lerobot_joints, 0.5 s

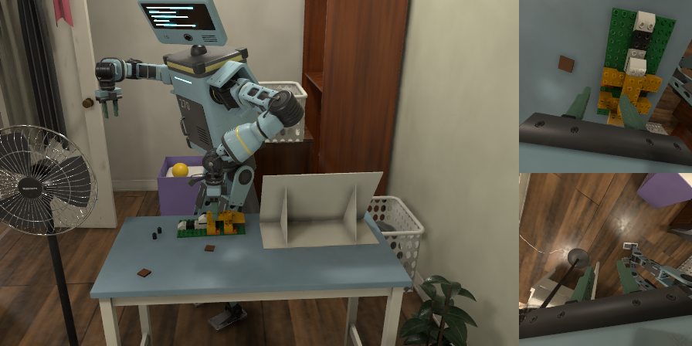R joints 96 72 -75 127 94 -98 -50, 350 -331 313, 0 0 -100, -97 -25 0, 41. L joints 67 96 -95 128 65 -56 8, 226 450 92, 0 0 -100, -53 -85 0, 52. Torso joints 498. Base. Camera 889 1720 828, -52 -77 -38, -83 56 0
{"right_j1.pos": 96.4, "right_j2.pos": 72.5, "right_j3.pos": -75.3, "right_j4.pos": 127.0, "right_j5.pos": 93.9, "right_j6.pos": -98.2, "right_j7.pos": -50.1, "right_grip.pos": 37, "left_j1.pos": 66.7, "left_j2.pos": 95.8, "left_j3.pos": -95.5, "left_j4.pos": 127.8, "left_j5.pos": 64.6, "left_j6.pos": -56.5, "left_j7.pos": 7.7, "left_grip.pos": 47, "t1.pos": 498.1, "forward.pos": 0.0, "left.pos": 0.0, "turn_left.pos": 0.0}

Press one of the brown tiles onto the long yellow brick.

{"right_j1.pos": 96.4, "right_j2.pos": 72.5, "right_j3.pos": -75.3, "right_j4.pos": 127.0, "right_j5.pos": 93.9, "right_j6.pos": -98.2, "right_j7.pos": -50.1, "right_grip.pos": 37, "left_j1.pos": 66.0, "left_j2.pos": 87.7, "left_j3.pos": -92.8, "left_j4.pos": 104.7, "left_j5.pos": 76.3, "left_j6.pos": -52.7, "left_j7.pos": -17.5, "left_grip.pos": 47, "t1.pos": 498.1, "forward.pos": -0.1, "left.pos": 0.1, "turn_left.pos": 0.0}
